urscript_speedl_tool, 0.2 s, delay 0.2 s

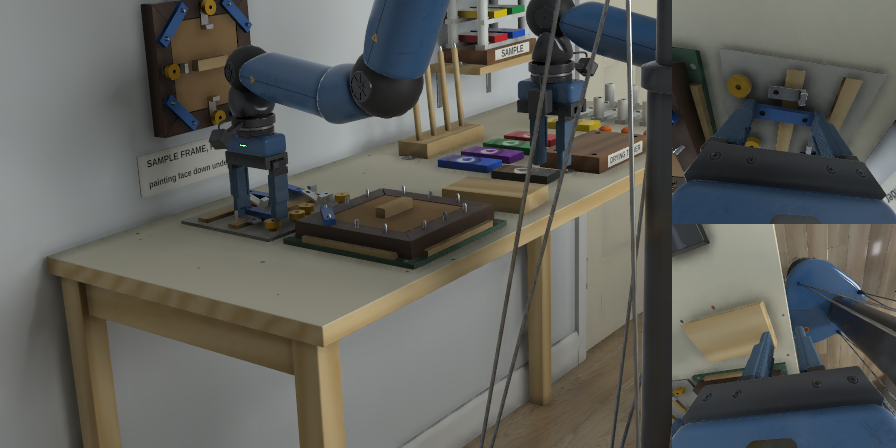R 316 415 1723, 0 100 0, 77 0 -64, 32. L -150 473 1735, 0 100 0, -73 0 69, 78. Base. Camera 500, -2 28 96, 100 6 0

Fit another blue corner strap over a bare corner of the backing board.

speedl(in_tool([0.000, 0.000, 0.000, 0.00, 0.00, 0.00]), a=5) # right
rq_move(168) # right
speedl(in_tool([-0.002, -0.024, -0.083, 0.01, 0.00, -0.04]), a=5) # left
rq_move(71) # left
set_base([0.000, 0.000, 0.00])
